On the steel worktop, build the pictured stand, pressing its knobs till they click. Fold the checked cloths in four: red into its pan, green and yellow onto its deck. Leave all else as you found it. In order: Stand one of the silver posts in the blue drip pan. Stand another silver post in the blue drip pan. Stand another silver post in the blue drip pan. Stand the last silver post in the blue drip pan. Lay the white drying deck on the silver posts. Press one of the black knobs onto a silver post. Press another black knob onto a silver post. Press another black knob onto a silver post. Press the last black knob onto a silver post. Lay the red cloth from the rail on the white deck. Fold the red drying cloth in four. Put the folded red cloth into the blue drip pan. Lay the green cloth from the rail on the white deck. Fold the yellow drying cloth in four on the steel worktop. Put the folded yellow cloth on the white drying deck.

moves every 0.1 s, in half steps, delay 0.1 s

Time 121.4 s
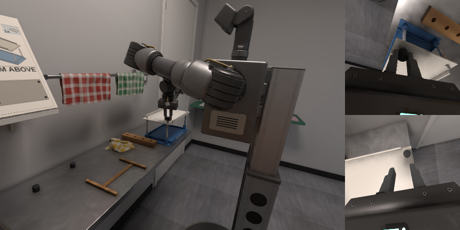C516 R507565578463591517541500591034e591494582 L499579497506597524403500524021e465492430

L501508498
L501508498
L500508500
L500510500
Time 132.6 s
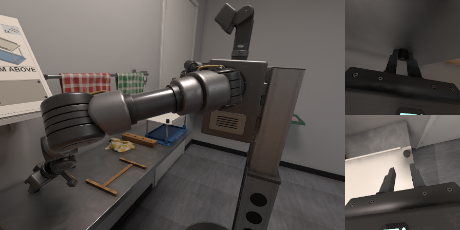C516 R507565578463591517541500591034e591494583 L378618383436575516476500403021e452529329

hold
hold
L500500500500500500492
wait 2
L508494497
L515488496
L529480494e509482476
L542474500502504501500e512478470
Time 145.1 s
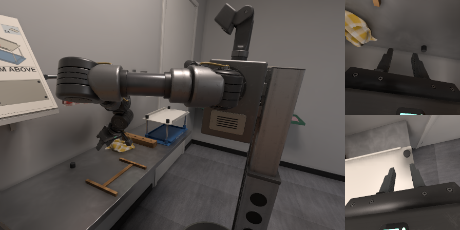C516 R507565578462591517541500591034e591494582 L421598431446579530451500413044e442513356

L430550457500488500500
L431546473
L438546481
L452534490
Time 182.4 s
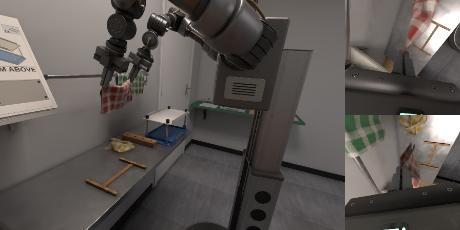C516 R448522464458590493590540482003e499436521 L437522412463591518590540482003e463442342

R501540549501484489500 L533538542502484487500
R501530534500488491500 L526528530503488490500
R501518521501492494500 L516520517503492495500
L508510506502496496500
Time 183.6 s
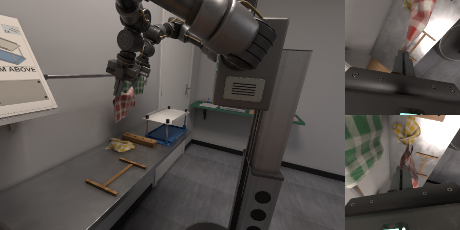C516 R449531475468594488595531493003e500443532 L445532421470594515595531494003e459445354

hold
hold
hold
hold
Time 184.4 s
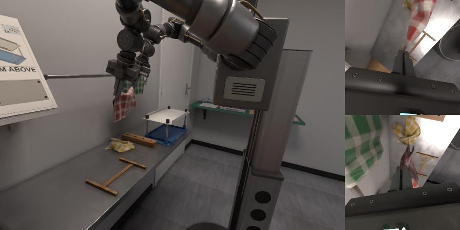C516 R449531475468594488595531493003e500443532 L445532421470594515595531494003e459445354

hold
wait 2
B500500499
B500500491
B500500479
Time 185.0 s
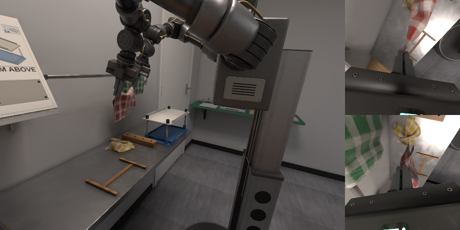C516 R449531475468594489595531493003e500443532 L445532422470594515595531494003e459445354

R501500503 L501500503 B500500465
L501498507 B500500454
R503500508 L503498508 B500500443
B500500435
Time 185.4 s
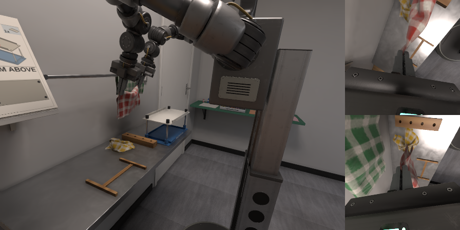C516 R455531489467594492594531483003e510443538 L445532436472594519594531484003e454445365

B500500428
B500500422
L502500501 B500500421
B500500418
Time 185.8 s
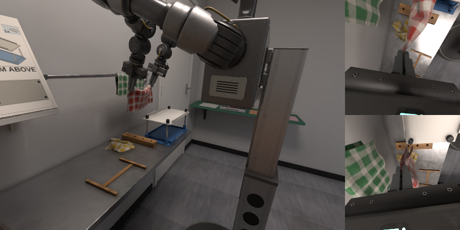C516 R472531513466594499588531464003e535443550 L451532464477594524588531464003e445445392

R502500501 B500500419
B500500423
B500500429
B500500437
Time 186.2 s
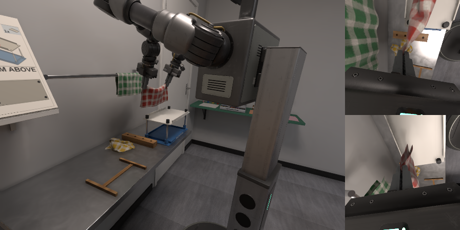C516 R495531536467594506578531445003e566443557 L464532492483594528578531445003e441445423

B500500446
L497500496 B500500456
R497500496 L497500496 B500500469
B500500480
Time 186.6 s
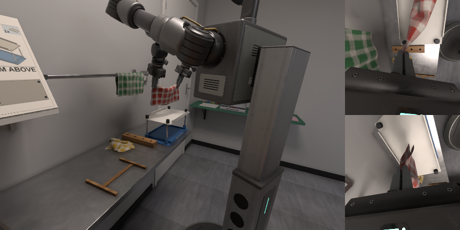C516 R513531546468594511569531434003e587443557 L476532508487594531569531434003e443445445

L497500496
R496498498
L497500496
hold
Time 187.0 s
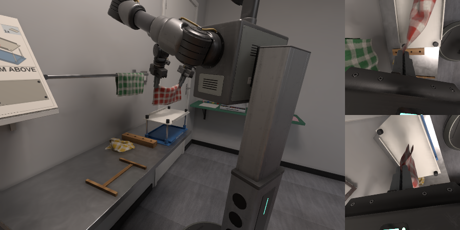C516 R515531547469594512567531433003e592443556 L477532510488594531567531433003e444445450

R500500500
hold
hold
hold
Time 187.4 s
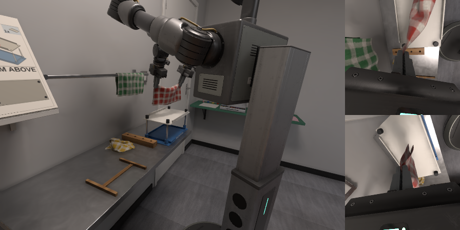C516 R515531547469594512567531433003e591443556 L477532510488594531567531433003e444445449

hold
hold
hold
R497502505500498500500 L501502503500498500500
R491508514500496500500 L499506506500496500500
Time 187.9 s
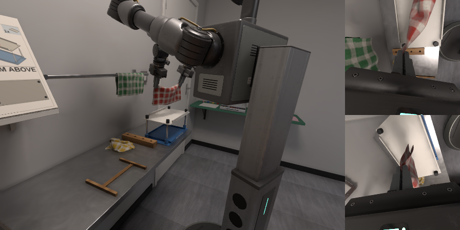C516 R515531547469594512567531433003e591443556 L477532509488594531567531433003e444445449

R482514524500492500500 L494514513500492500500
R475520533500488500500 L491520518500488500500
R467526542500484500500 L491526523500484500500
R463530549500480500500 L492528525500482500500
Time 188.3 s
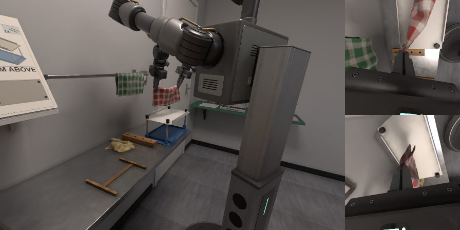C516 R512534551468594510571531436003e590446557 L476534512486594530571531436003e445447452

R461530552500480500500 L491530527502480501500
R461530552501480503500 L489530528502480501500
R460530552501480503500 L490530526500480500500
R461530550502480501500e465530494 L490528526500480500500
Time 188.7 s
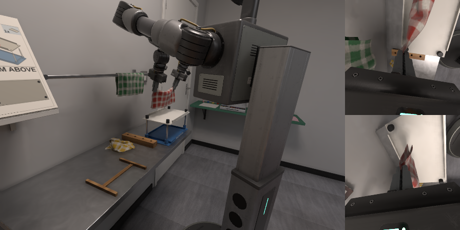C516 R505540561467594506579530446003e586453558 L474540517482594529578531446003e447452458

R465528545500482500500e462526491 L491526524502482501500
R470524539502484501500e467522491 L492524521502484501500
R479516530502488501500 L496516513500488500500
R484510519 L498510508500492500500
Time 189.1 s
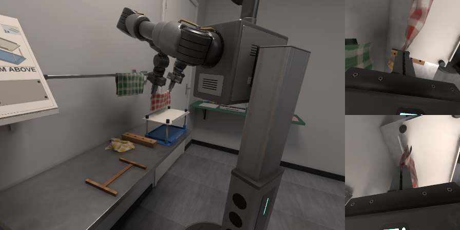C516 R497545571467594501585530457003e579459557 L472545522479594526584531457003e450456463

R494504508500498500500 L498504504
R499502502
hold
hold
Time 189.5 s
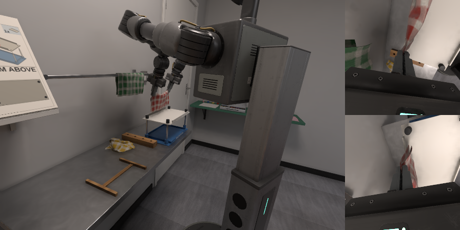C516 R495547573467594501586531459003e576460556 L472547523478594526586531460003e451457464

hold
hold
hold
R501498498
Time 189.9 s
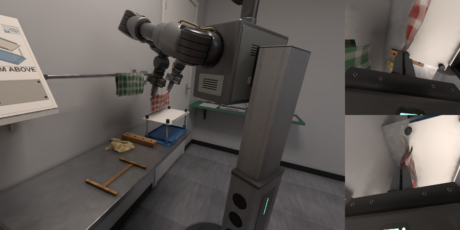C516 R496547573467594501586531459003e576460556 L472547523478594526586531459003e451457464

hold
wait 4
R503504499 L500504500
R503510499 L502508501
R503518499500498500500 L503516499
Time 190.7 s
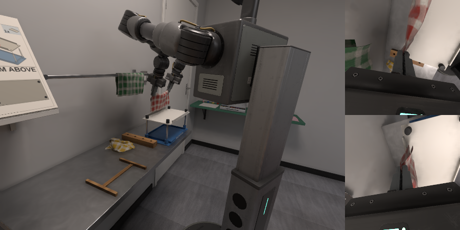C516 R496547573467594501586531459003e576460556 L472547523478594526586531459003e451457464

R503524499 L504522500501500498500
R505528498 L507526499
R509528495 L511526496
R515522492 L515522492
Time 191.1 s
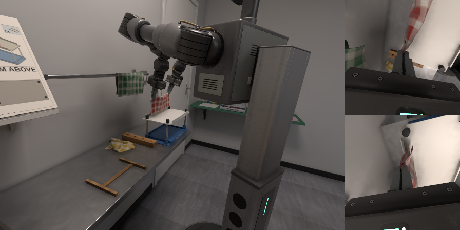C516 R496551573467594500586531460003e577463557 L473551523479594526586531460003e450460465

R520518490 L521518488
R525516490 L526516488
R526516488 L526516488
R526516488 L523518489e514504513
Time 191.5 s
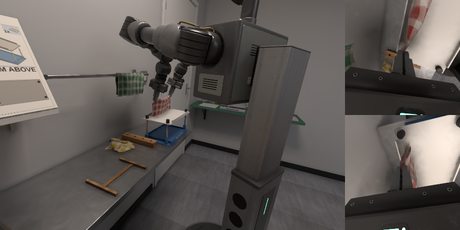C516 R500555571467594501586531460003e580465559 L476555521479594526586531459003e451463467

R524518487 L523518489
R523520489 L523518489
R523522489 L523520489
R523522489 L522520491
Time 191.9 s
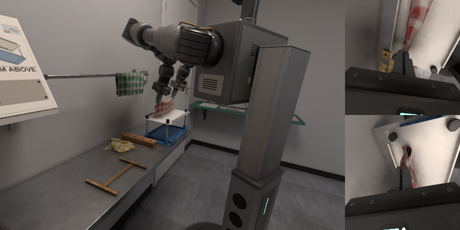C516 R505559569467594501586531460003e584466561 L481559519479594526586531459003e454464469

R522520491 L523522489
R522520491e513506506 L523520489
R521520488e513506506 L521520488
R523520489e514508507 L521520488
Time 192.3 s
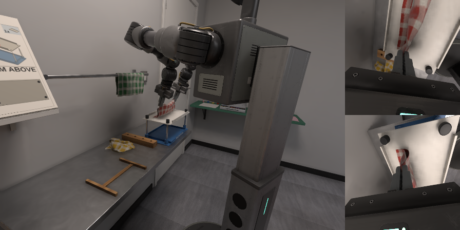C516 R509563567467594500586531460003e587468563 L486563517479594526586531460003e456467471

R521520488e514510507 L522520491
R520520490e513512506 L522520491
R520518490e517506506 L520520490
R516514494 L515514492
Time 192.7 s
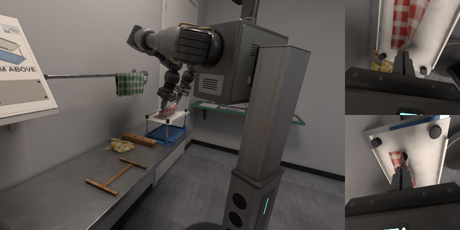C516 R513567565467594500586531460003e590470564 L490567515479594526586531460003e458470474

R512510494 L511510496
L505504498
L501502498
hold
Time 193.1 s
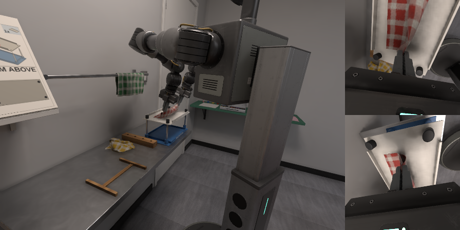C516 R516570564467594500586531460003e592471564 L492569514479594526586531460003e460472475

hold
hold
R503502499 L503502499
R505504498 L506504496
R512510494 L512510494
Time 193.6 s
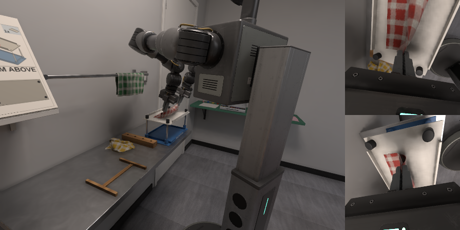C516 R516570564467594500586531460003e592471564 L492569514479594526586531460003e460472475

R514514494 L515514492
R518516491 L518518491
R518516491 L518518491
R518518491 L518518491
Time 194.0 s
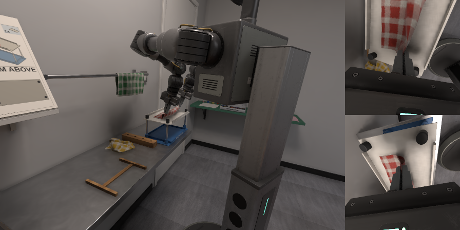C516 R519572562467594501586531460003e594472565 L495572512479594526586531460003e462475477

R518518491e521518508 L518518491
R518518491e521524508 L518518491
R518518491e519528507 L518518491
R518518491e515520505 L518518491
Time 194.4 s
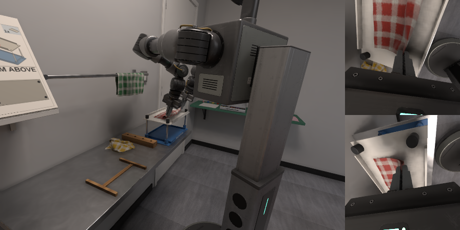C516 R522576561467594500586531460003e597476566 L499576511479594526586531460003e464478479

R518518491e513516504 L518518491
R518518491e512512503 L518518491
R517516493e510510503 L517516493
R512512494e508504502 L512512494
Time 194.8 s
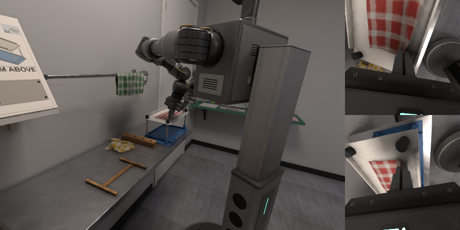C516 R526580559467594500586531460003e600479567 L502580509479594526586531460003e467481481

R508510497 L509510495
hold
R500502500
hold
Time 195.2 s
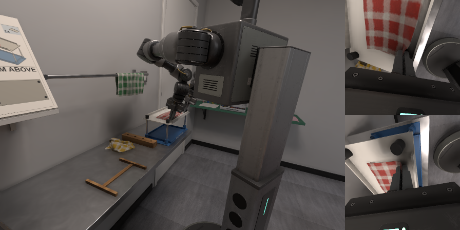C516 R527581558467594500586531460003e601480568 L504581508478594526586531460003e469483482

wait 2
R500500500499500502510 L500502500500500500510
R500500500500500500506 L500502500500500500506
R500500500
L498500499
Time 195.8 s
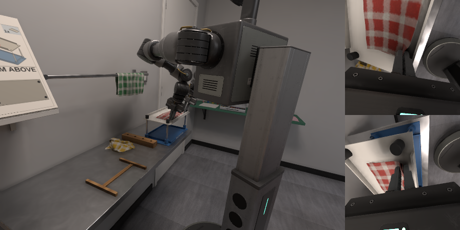C516 R527581558466594500586531460008e601481568 L504581508478594526586531460010e469483482

R498498499500500500508 L498498499498500499507
R498496499 L498496499
L500496500
R500496500
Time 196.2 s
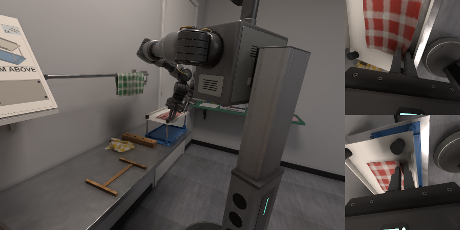C516 R527581558466594500586531460008e601480568 L503581508479594525586530459015e469483482

hold
hold
hold
hold
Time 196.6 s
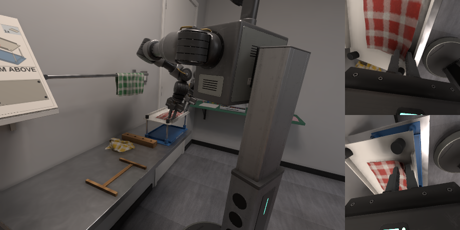C516 R527581558466594500586531460016e601480568 L504581508479594525586530459016e468482481

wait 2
R503494499 L501494498
R503486499 L503486499502500501503
R504476497 L503474499e514460507
R504468497500500500507 L505466498500500500506e521442508
R504462497 L503460499e516440503
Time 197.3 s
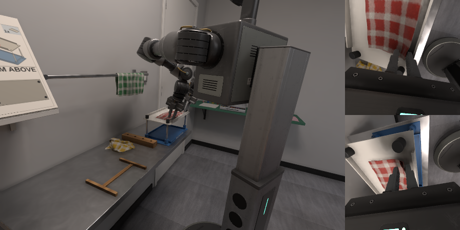C516 R527578558466594500586531460016e602478568 L504578508478594526586531459019e469480482

R500460500500500500512 L501460498498500499505e502460496
R495458502 L492458503500500500500e491466491
R489460504 L488460503e494464490
R487462505 L487462505e490468489
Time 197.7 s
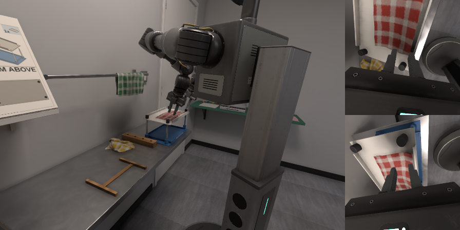C516 R527570558466594500586531460028e603473568 L504570508478594526586531459028e470470482

R489464504 L491464505e490472489
R494470504 L494470504e489480490
R496482503500500500503 L495480502500500500503e496484494
R497490501 L497490501
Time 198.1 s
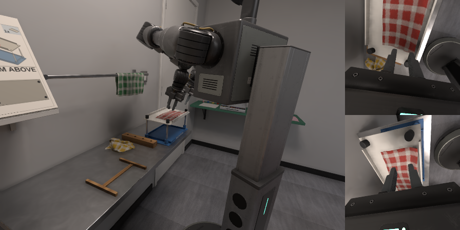C516 R525564559466594500586531460028e603468567 L502563509478594526586531459028e469464479

hold
hold
hold
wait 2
R496500498504498502500 L496500498
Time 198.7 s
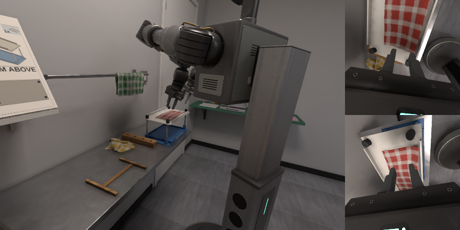C516 R525562559466594500586531460031e602467567 L502562509478594526586531459031e468463479

R495502496507492503500 L494498495497500501500
R493502492515486505500 L488496492496500500500
R489502490523480507500 L484494488496500500500
R486500489527476509500 L480494486495500502500
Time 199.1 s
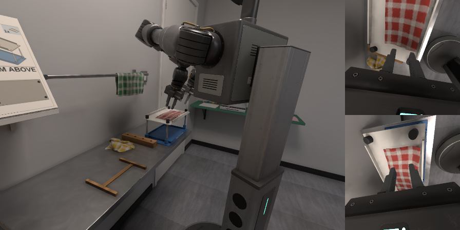C516 R524563559464593505588536468031e602467567 L500562508478595524586530459031e467462478

R485502486529474509500 L479494483495502502500
R485502486529474509500 L478494485493502501500
R485502486529474509500 L480494486
R484500488528474511500 L480492486493500501500
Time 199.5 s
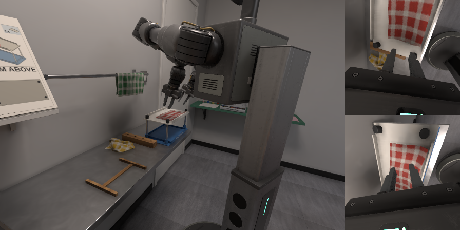C516 R521563556456589515589545492031e600468566 L496560505478595520585529457031e464461476

R485500486528476511500 L481492484493500501500
R486500487529476509500e494508499 L480492486493502501500
R485500484529474509500e489512499 L480494486496502500500
R485500486531474510500 L478494485495502502500
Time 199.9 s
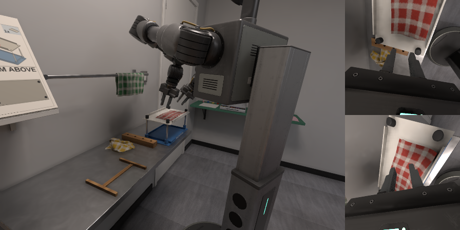C516 R518563553447581524585551516031e599470566 L492559503477596517585528455031e461460473

R484502483529474509500e509534504 L478494485495500502500
R485504486529476509500 L480494486496502500500
R485506486531476510504 L480492486497502496500
R483510485533478509500 L478492485503504495500
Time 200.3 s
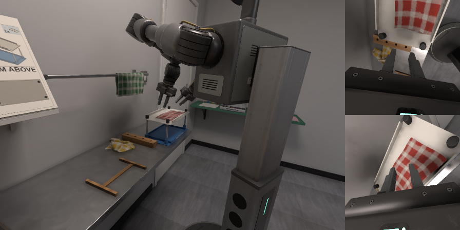C516 R515564550438572529577550540031e599475567 L488558500477596514584527453031e458458471

R482512482534480508503e504558502 L476492484505506494500
R483516481535482506500e505566503 L476492482508506493500
R484516483535482506500e512572499 L477492482508506493500
R484518483537482507500e513582495 L479492483508506493500
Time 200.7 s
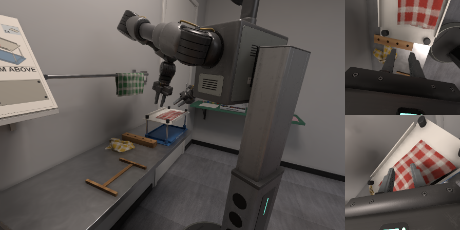C516 R511566547430562536568541561037e599486567 L483556497482597518584525451031e450458463

R484516483537482507504e507588490 L478492485508506493500
R484516483535482506500e501586485 L476492484508506493500
R482516482537482507503e488582479 L476492484509508491500
R481514484536482508500e480582473 L476492482509508491500e461502439
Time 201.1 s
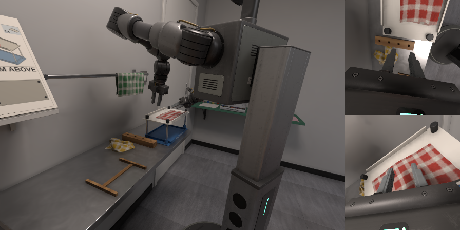C516 R508570544424551540558527577044e600502566 L479555494488596524583523449031e441458453

R482514482536482508500e482584467 L477492482509506491500e461504437
R483512485536482508500e493582468 L479492483508506493500
R485514484534484508500e500576469 L482492487507506495500
R488510488526488506500e506560474 L486494489506504496500
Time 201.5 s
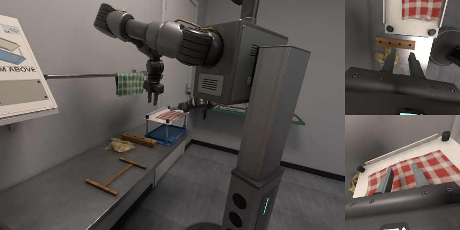C516 R505573541417538541547509588044e598517560 L474553490495595530582522446031e433459441

R491504491518492504500e507540481 L490496493504502495500
R495502496510496503500 L495500496502502496500
hold
hold
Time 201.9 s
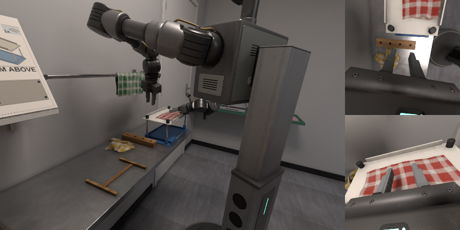C516 R504574539414531541543500590044e599525556 L473552489498594533581521445031e430461434

hold
R500500500 L500498500
R499504497e508510497
R499508497500498500500e513516495
